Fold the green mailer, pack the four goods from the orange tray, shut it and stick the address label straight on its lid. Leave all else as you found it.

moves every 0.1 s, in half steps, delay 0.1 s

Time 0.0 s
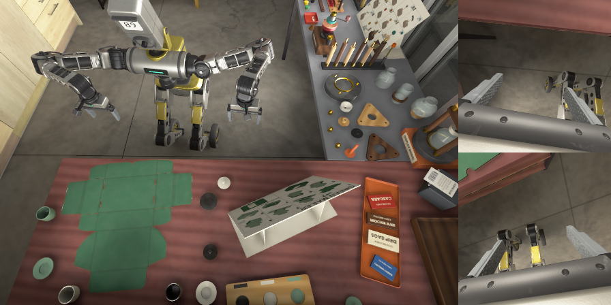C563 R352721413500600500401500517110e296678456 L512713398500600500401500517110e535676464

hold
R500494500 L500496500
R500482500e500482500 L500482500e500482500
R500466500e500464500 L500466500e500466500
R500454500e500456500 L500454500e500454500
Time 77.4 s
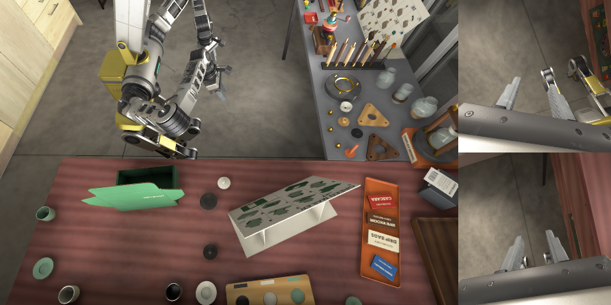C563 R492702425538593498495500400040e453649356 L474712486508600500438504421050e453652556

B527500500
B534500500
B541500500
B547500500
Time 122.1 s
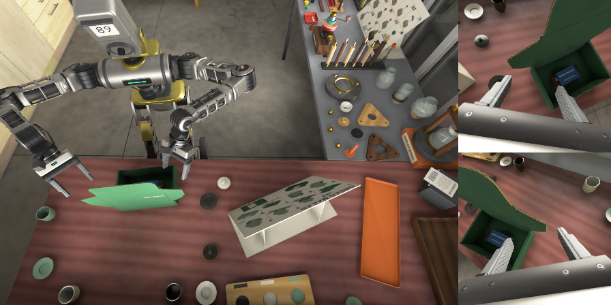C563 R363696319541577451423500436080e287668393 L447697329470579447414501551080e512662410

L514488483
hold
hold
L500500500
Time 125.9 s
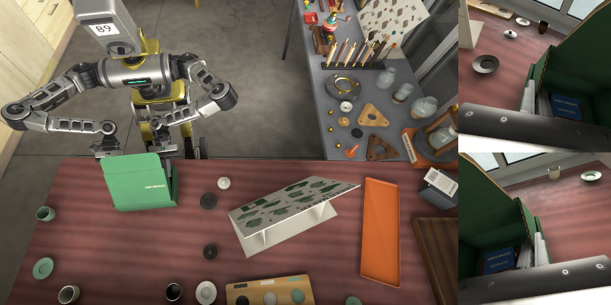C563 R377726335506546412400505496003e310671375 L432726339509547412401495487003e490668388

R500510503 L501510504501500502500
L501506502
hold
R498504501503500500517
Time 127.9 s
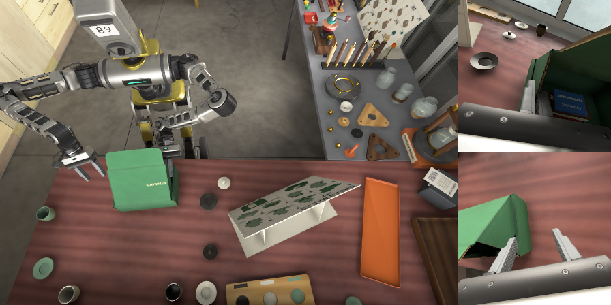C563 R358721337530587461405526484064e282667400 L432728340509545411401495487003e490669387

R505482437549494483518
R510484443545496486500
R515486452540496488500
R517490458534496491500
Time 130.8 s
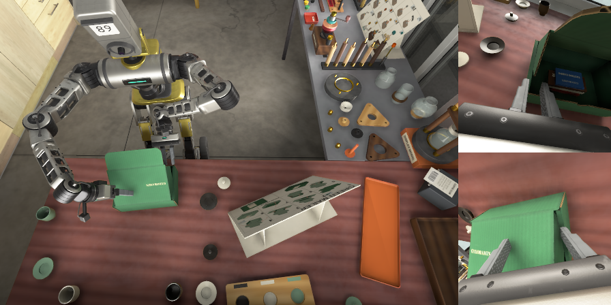C563 R387727321540589521409540501090e326673369 L430725358506568427400499491030e493663391

R498532501500496510500 L431482590578500506500e468516474
R500538503499494524500 L410490576580500507500
R501544504498492535500 L392492542570500507500
R501546504497490541500 L387492507555500507500
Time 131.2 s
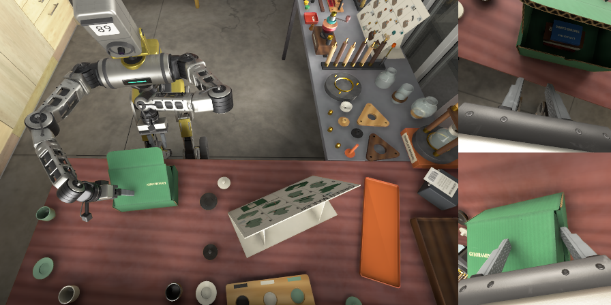C563 R388729321528594521404529499090e333671368 L414722376503596474400501491040e481665384

R500546503498490538500 L396496487539500504500
R500542503498492530500 L414500477525500503500
R498536501500496516500 L438520465
R497530500501498504500 L460540458504500502500
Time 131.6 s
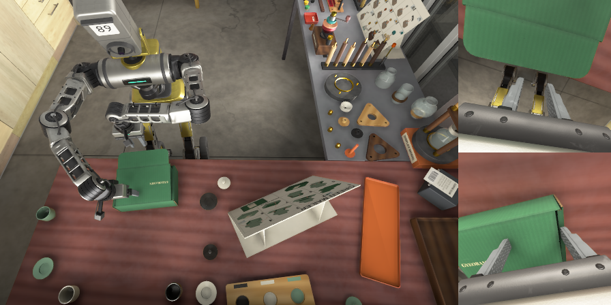C563 R388732322502598520400503493090e344670368 L393721373500600499400500491040e463669378

L481558467
L494566479e493528495
R497526500504500492500 L500568484
R497522500503502485500 L502564483
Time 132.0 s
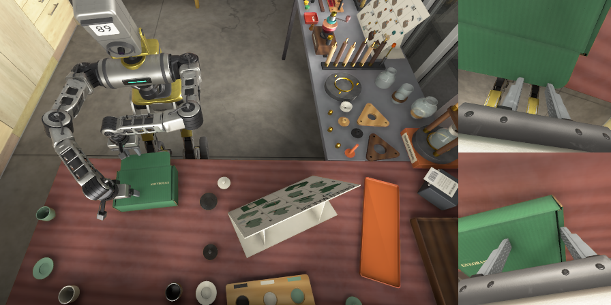C563 R388732322500598520400502492090e344670368 L389731368500600501400500491040e461674377

R496518498504504476500 L504556476
R496516498506504472500 L503550472
R495516497506506472500 L504550479
R495516497506506472500 L503546487
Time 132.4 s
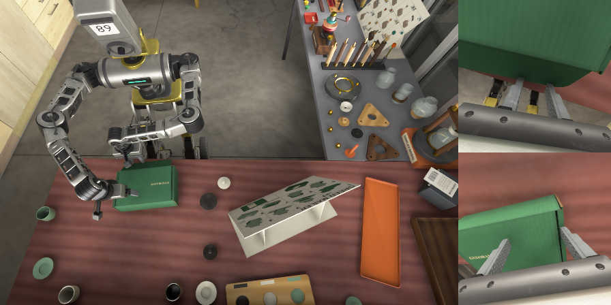C563 R388730322514597521401516495090e336670368 L389743364500600500400500491040e460682376

R495516497506504472500 L501500489504500499500
R495518497505504475500 L501450486508500501500
R496522498503504482500 L500422482510500502500
L501418476508500501500e497458503
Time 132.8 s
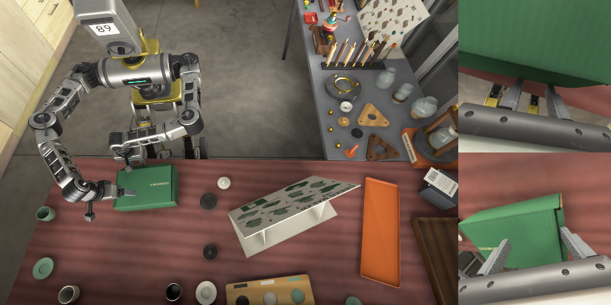C563 R387728321530593522405531499090e330672368 L390740363500600505400500492040e460680376

R497526500 L502440470
L502466470497500500500
L501486479
L500496487
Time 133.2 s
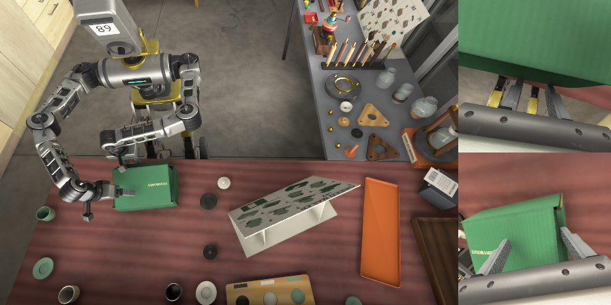C563 R387728321531593521405532499090e330672368 L390729358500600507400500492040e459675377

hold
L499500493
L499500493
L502504480494500499500
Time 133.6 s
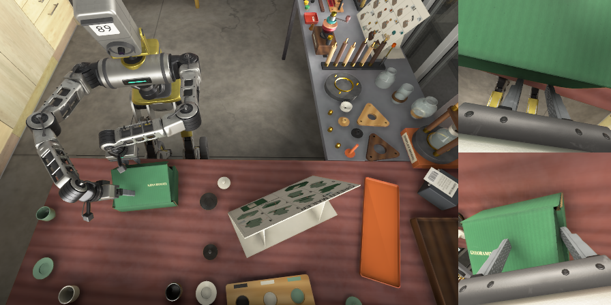C563 R387728321531593521405532499090e330672368 L390729358500600507400500492040e459675377

L503510466489500499500
L502512462484500500500
R497528500502498499500 L503512466482500500500
R498532501500496510500 L502508477483500498500
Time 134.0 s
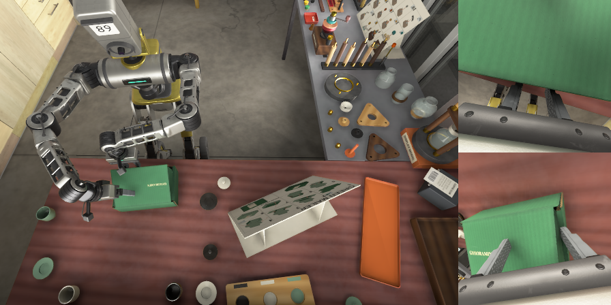C563 R387728321531593521405532499090e330672368 L391731352500600499400500492040e459675377

R500538503499494521500 L501504489486500499500
R500540503500494528500 L500500497489500499500
R500542503500494531500 L501496502487500500500
R500540503499494527500 L499494506487500500500
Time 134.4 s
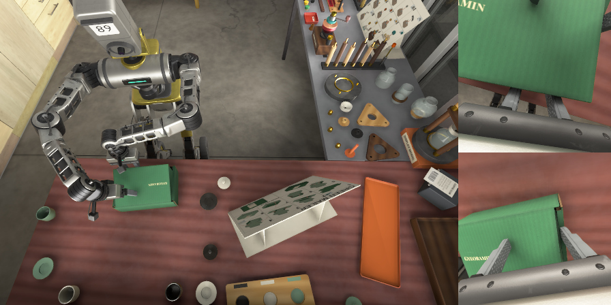C563 R388730322513597521401514495090e340670368 L391731351501599489400500492040e460674377

R498538501499494521500 L502488512487500497500
R497536503501494517500 L515468537476500496500e522456511
R498532501500496513500 L527450568465500498500
R497524500500500510500 L523464553473500499500
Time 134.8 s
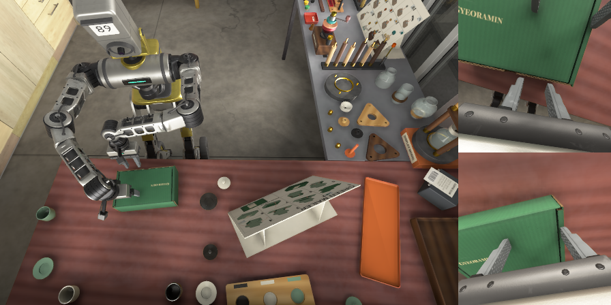C563 R388732322498598520400499491090e346670368 L392728356502597477400500492040e462669378

R499514498 L511488517
R499504498e511494501
R496490498
R490458498
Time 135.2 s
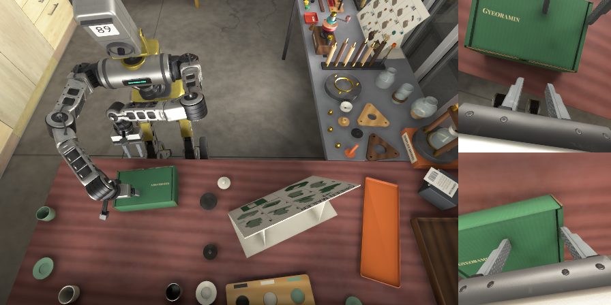C563 R388732323495598521401497490090e347669368 L395723362503594466400500492040e465663380

R482426497
R483442498
R493480501
hold
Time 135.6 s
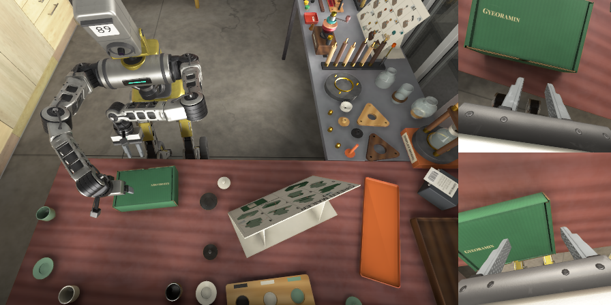C563 R385721322494598520401495491090e346664369 L395723363503594466400500492040e465663380

hold
R487492490486486514491 L548492492506522495500
R472482479473470530483 L600482483513544487496
R470476476469464535500 L623476480514552486500
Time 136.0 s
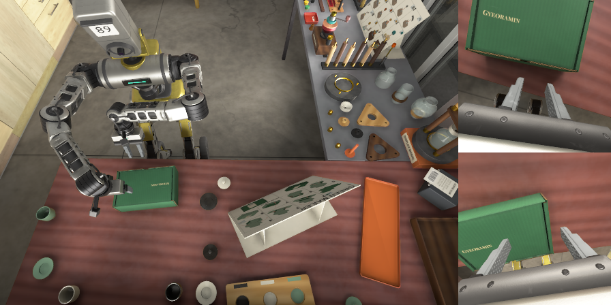C563 R383720321485598513402487484074e346660370 L402721361502595469400503503037e476664383

R467478475468464534491 L616478480515554487500
R463478476468464534500 L603480478515556487500
R467478478468466534491 L592484474515558487500e564506540
R467478478468466534500 L577488471512560490500e544504531
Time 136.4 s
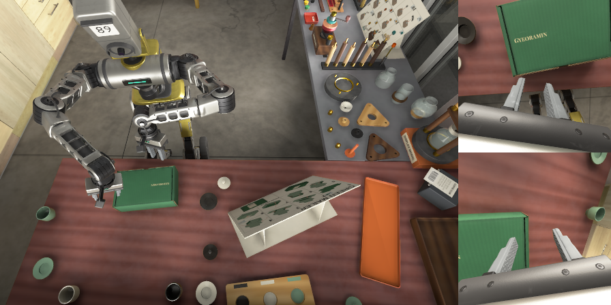C563 R376715316460590482417457465056e344652374 L426717356500598479410509543036e496666392

R465478477469466535492e482474512 L564490471511562491497
R467478475469464535500 L558492470512562493500
R468478477468464534491e479480512 L554494468512562493500
R467478478468466534500e469490507 L551494468511562494500
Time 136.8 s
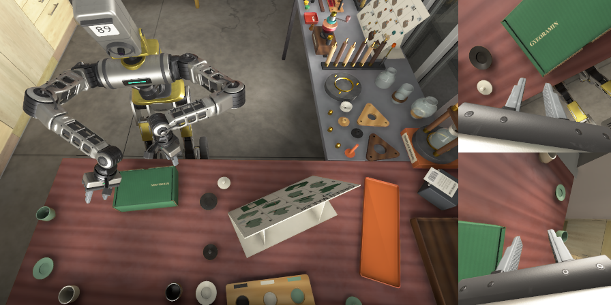C563 R369710311448570450442429460039e340646376 L440714350498599489440507579033e501668396

R465478477468466534492e466498502 L551492468511562494500
R467478475468464534500e460504502 L553494470511562494500
R471478477470466533500e460508502 L550494472511558494497
R481486487481480521500e477506501 L529496482506536495500
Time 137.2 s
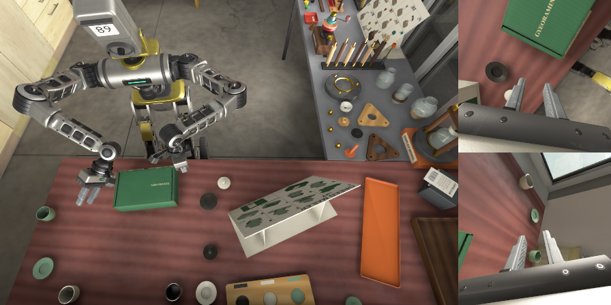C563 R361705306451541423473409468030e332647377 L452713343499600498481502598033e501669396

L509498492
hold
hold
hold
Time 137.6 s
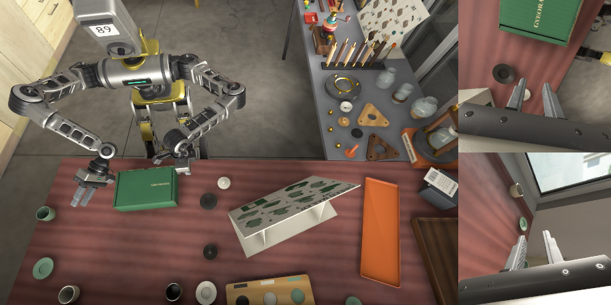C563 R360704305453534418480406472030e331647377 L454712341500600500492500600030e501669395

hold
B500500501
B500500506
B500500514
B501500522
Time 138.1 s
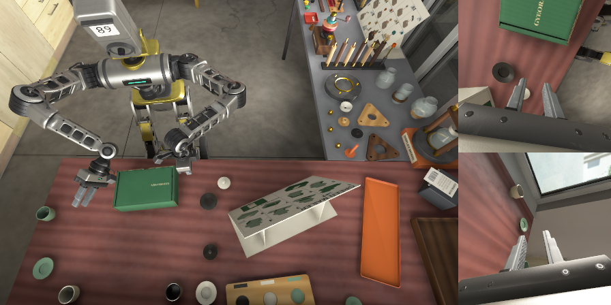C563 R363704304455534418481406472030e332647376 L457712343500600500490500599030e502669397

R503500500 L501500502 B501500529
B501500536
B501500543
R502500499 B502500549
